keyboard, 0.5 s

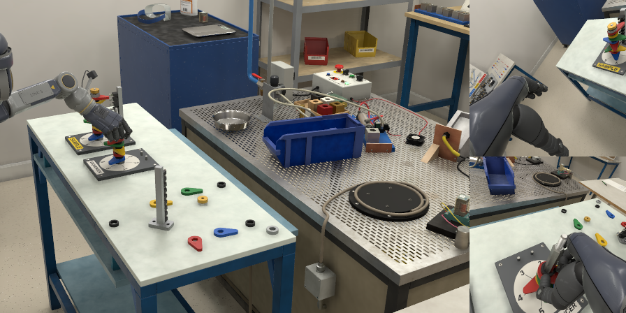R -347 791 1867, 16 91 37, 92 0 -39, 11, tips 17 28 107, 17 65 108, 6 44 68, -10 42 60, -21 40 55. L -728 544 1794, 0 100 0, 5 0 -100, 96, tips 15 12 123, 21 -106 124, 4 -106 125, -13 -107 122, -28 -104 102. Base. Camera 886, 1 41 91, 100 -2 0

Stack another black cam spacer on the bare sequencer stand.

R> a3 r8 s16 z7 thumb 0 -9 1 index -1 9 1 middle 0 0 2 ring 0 1 1 little 0 1 1
